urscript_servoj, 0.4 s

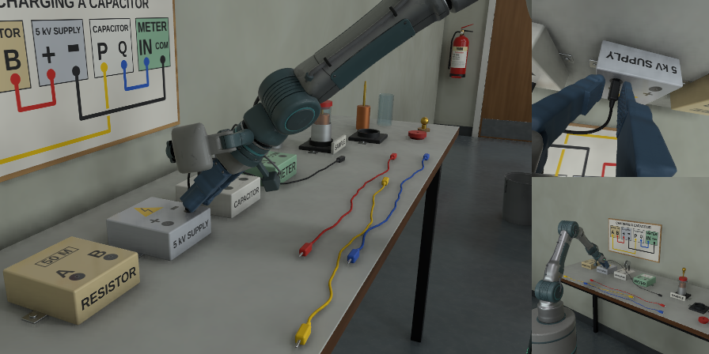R joints -38 31 97 -49 13 66, 631 417 923, 63 27 -73, -31 95 9, 23. Torso joints 57. Base. Camera -41 943 1237, 66 -69 -31, -72 -69 1
servoj([-0.6661, 0.5476, 1.6970, -0.8482, 0.2335, 1.1561])
rq_move(190)
set_torso([0.057])
set_base([0.000, 0.000, 0.0000])

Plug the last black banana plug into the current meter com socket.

servoj([-0.6720, 0.4295, 1.7716, -0.6603, 0.2896, 0.9459])
set_base([0.000, 0.000, 0.0001])
